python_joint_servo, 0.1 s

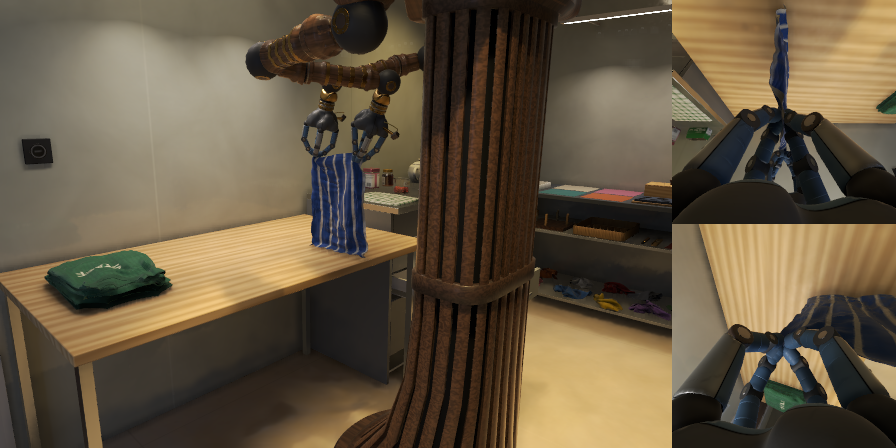R joints 49 94 -103 117 69 -70 -62, 690 -197 1176, 32 0 -95, -67 71 -23, 1, tips 0 -13 174, 12 1 173, 0 8 171, -8 -2 171. L joints -4 86 -100 119 59 -98 78, 463 -197 1176, 45 0 -89, -63 71 -32, 0, tips 0 7 180, 14 -5 181, 2 -11 182, -11 1 184. Torso joints 543. Base. Camera -670 1101 1319, 68 -70 -22, -72 -69 0
right.servo_j([0.851, 1.640, -1.797, 2.044, 1.199, -1.230, -1.075])
right.gripper.move(0.001)
right.move_thumb(0.000, -0.013, 0.174)
right.move_index(0.012, 0.001, 0.173)
right.move_middle(0.000, 0.008, 0.171)
right.move_ring(-0.008, -0.002, 0.171)
left.servo_j([-0.062, 1.499, -1.739, 2.077, 1.031, -1.713, 1.362])
left.gripper.move(0.000)
left.move_thumb(0.000, 0.007, 0.180)
left.move_index(0.014, -0.005, 0.181)
left.move_middle(0.002, -0.011, 0.182)
left.move_ring(-0.011, 0.001, 0.184)
torso.move(0.543)
base.move(0.000, 0.000, 0.000)

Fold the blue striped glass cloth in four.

right.servo_j([0.823, 1.623, -1.806, 2.024, 1.202, -1.236, -1.068])
right.gripper.move(0.000)
right.move_thumb(0.000, 0.008, 0.159)
right.move_index(-0.019, 0.000, 0.149)
right.move_middle(0.000, -0.019, 0.150)
right.move_ring(0.019, 0.000, 0.150)
left.servo_j([-0.035, 1.484, -1.752, 2.093, 1.025, -1.704, 1.354])
left.move_thumb(0.000, -0.029, 0.152)
left.move_index(-0.038, 0.000, 0.138)
left.move_middle(0.000, 0.041, 0.137)
left.move_ring(0.048, 0.000, 0.137)
